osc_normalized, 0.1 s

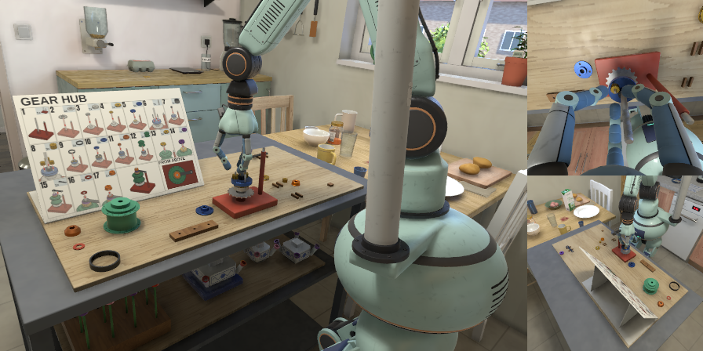R 335 135 130, 0 1 -100, -67 -75 -1, 24, tips 0 -20 146, 17 10 147, -17 10 146. Base. Camera -295 715 466, 62 -68 -39, -71 -70 8

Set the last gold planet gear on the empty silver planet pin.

[-0.002, 0.001, 0.121, 0.000, 0.000, 0.000, 0.65, 0.000, 0.000, 0.000, 0.000, 0.000, 0.000, 0.000, 0.000, 0.000, 0.000, 0.000, 0.000]
